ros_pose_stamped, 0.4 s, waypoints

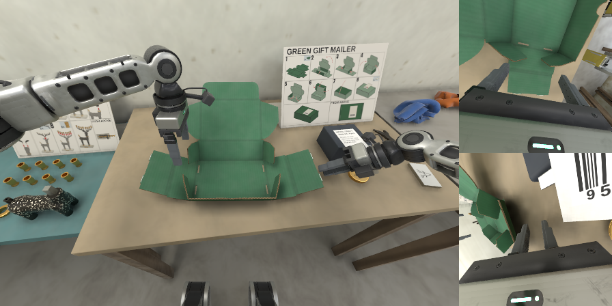R 438 -304 37, 17 69 -71, 1 -72 -70, 25. L 443 132 138, -14 0 -99, -99 -1 14, 100. Base. Head 0 49. Camera 118 0 485, 66 0 -75, 0 -100 0
right_pose: {position: {x: 0.4384, y: -0.3044, z: 0.0368}, orientation: {x: -0.923, y: 0.029, z: -0.080, w: 0.374}}
right_gripper: {position: 0.0250}
left_pose: {position: {x: 0.4434, y: 0.1323, z: 0.1379}, orientation: {x: 0.709, y: -0.702, z: -0.051, w: 0.049}}
left_gripper: {position: 0.1000}
base: {forward: 0.0000, left: 0.0000, turn_left: 0.000}
head: {pan: 0.000, tilt: 0.851}

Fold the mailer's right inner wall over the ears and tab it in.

right_pose: {position: {x: 0.4385, y: -0.3048, z: 0.0369}, orientation: {x: -0.922, y: 0.030, z: -0.081, w: 0.377}}
left_pose: {position: {x: 0.4434, y: 0.1223, z: 0.1339}, orientation: {x: 0.709, y: -0.702, z: -0.049, w: 0.049}}
base: {forward: -0.0004, left: -0.0001, turn_left: 0.000}
